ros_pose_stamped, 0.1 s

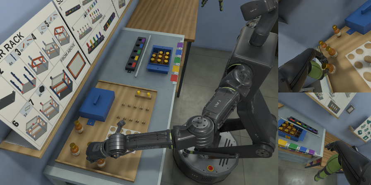R 313 -371 1168, 0 0 -100, 100 0 0, 96, tips 15 -12 123, 21 106 124, 4 106 125, -13 107 122, -28 104 102. L 450 701 913, 0 -1 -100, -97 -26 0, 17, tips 15 -31 124, 24 -61 125, 6 -65 124, -10 -40 60, -21 -40 54. Base. Camera 112 956 1778, 32 -58 -75, -88 -48 0
right_pose: {position: {x: 0.3133, y: -0.3710, z: 1.1680}, orientation: {x: 0.707, y: 0.707, z: 0.000, w: 0.000}}
right_gripper: {position: 0.0960}
right_thumb: {thumb_x: 0.0149, thumb_y: -0.0120, thumb_z: 0.1231}
right_index: {index_x: 0.0211, index_y: 0.1056, index_z: 0.1242}
right_middle: {middle_x: 0.0040, middle_y: 0.1063, middle_z: 0.1253}
right_ring: {ring_x: -0.0125, ring_y: 0.1067, ring_z: 0.1216}
right_little: {little_x: -0.0281, little_y: 0.1043, little_z: 0.1022}
left_pose: {position: {x: 0.4502, y: 0.7013, z: 0.9129}, orientation: {x: 0.793, y: -0.610, z: 0.005, w: 0.003}}
left_gripper: {position: 0.0172}
left_thumb: {thumb_x: 0.0150, thumb_y: -0.0308, thumb_z: 0.1236}
left_index: {index_x: 0.0238, index_y: -0.0612, index_z: 0.1247}
left_middle: {middle_x: 0.0061, middle_y: -0.0646, middle_z: 0.1245}
left_ring: {ring_x: -0.0096, ring_y: -0.0401, ring_z: 0.0605}
left_little: {little_x: -0.0207, little_y: -0.0399, little_z: 0.0544}
base: {forward: 0.0000, left: 0.0000, turn_left: 0.000}

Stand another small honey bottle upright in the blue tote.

right_pose: {position: {x: 0.3132, y: -0.3710, z: 1.1680}, orientation: {x: 0.707, y: 0.707, z: 0.000, w: 0.000}}
left_pose: {position: {x: 0.4510, y: 0.7014, z: 0.9284}, orientation: {x: 0.790, y: -0.613, z: 0.005, w: 0.004}}
left_gripper: {position: 0.0023}
left_thumb: {thumb_x: 0.0156, thumb_y: -0.0439, thumb_z: 0.1195}
left_index: {index_x: 0.0224, index_y: -0.0551, index_z: 0.1229}
left_middle: {middle_x: 0.0059, middle_y: -0.0569, middle_z: 0.1215}
left_ring: {ring_x: -0.0096, ring_y: -0.0401, ring_z: 0.0580}
left_little: {little_x: -0.0206, little_y: -0.0399, little_z: 0.0528}
